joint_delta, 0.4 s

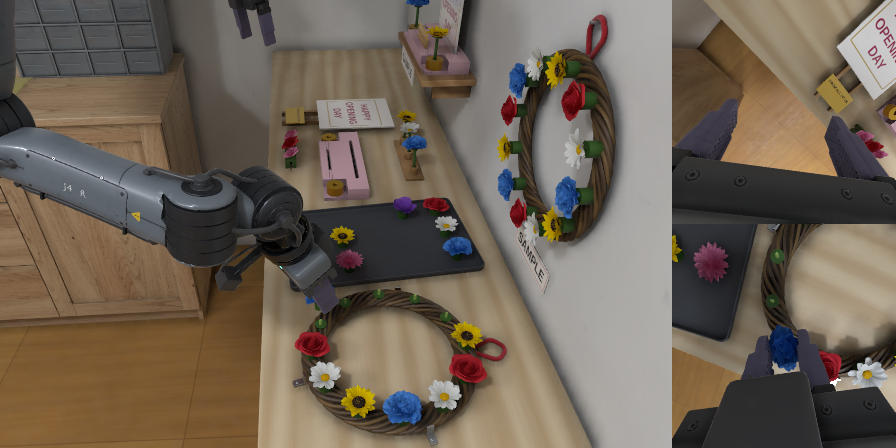R joints -23 -10 42 109 -57 -60 3, 281 -367 79, 35 8 -93, 21 -98 0, 29. L joints 35 64 -54 94 -66 -20 -58, 445 405 176, 14 -7 -99, 27 -96 11, 94. Torso joints 616. Base. Camera 74 -872 644, 33 71 -62, 91 -41 0

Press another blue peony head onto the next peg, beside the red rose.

R492507486479543518469497 B500500500
